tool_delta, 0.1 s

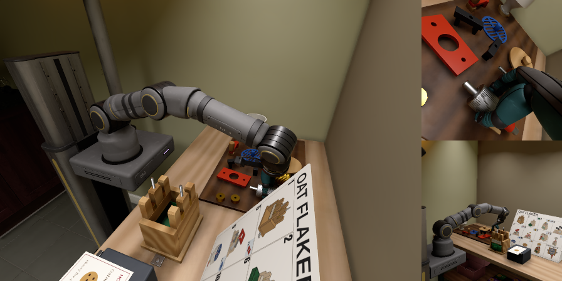R 152 421 415, -7 99 -16, 42 17 89, 32, tips 13 16 104, 17 60 105, 3 61 105. Base. Camera 453, -1 51 86, 100 2 0

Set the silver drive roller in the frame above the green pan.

R500498493500500500485t502524493i500483495m500490497 B500500500
